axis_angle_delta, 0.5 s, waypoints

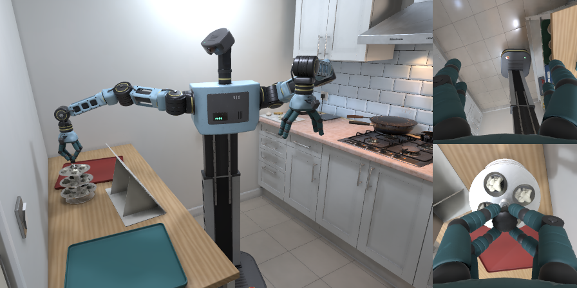R -68 -765 236, 0 0 -100, -7 -100 0, 9, tips 18 -13 130, 19 12 130, -19 13 129, -19 -13 130. L 513 161 458, 0 0 -100, 0 -100 0, 112, tips 19 66 131, 19 -66 131, -19 -66 131, -19 66 131. Base. Camera 1411 -306 760, -93 17 -33, 19 98 -3

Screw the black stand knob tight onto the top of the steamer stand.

right position: 0.0 0.1 -1.3; rotation: -0.94 -0.35 -0.03 0.4; gripper: 0.0; thumb: -0.1 0.4 -0.1; index: 0.1 -0.8 -0.3; middle: 0.1 -0.9 -0.3; ring: 0.1 1.0 -0.4
left position: 0.0 0.0 0.0; rotation: -0.56 0.83 0.08 0.1
